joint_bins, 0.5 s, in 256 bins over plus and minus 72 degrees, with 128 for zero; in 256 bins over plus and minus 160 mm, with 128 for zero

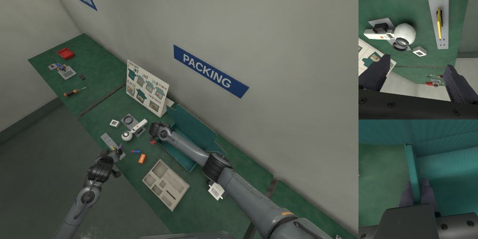R joints 36 -10 -59 50 -9 -83 109, 531 47 88, 30 -30 -91, -71 -70 0, 14. L joints -33 38 -3 128 6 -59 46, 389 373 194, 63 23 -74, -34 94 0, 94. Torso joints 666. Base. Camera 222 -4 898, 44 -3 -90, -6 -100 0

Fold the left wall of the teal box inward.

129 124 125 114 131 138 128 25 128 128 128 128 128 128 128 255 128 128 128 128
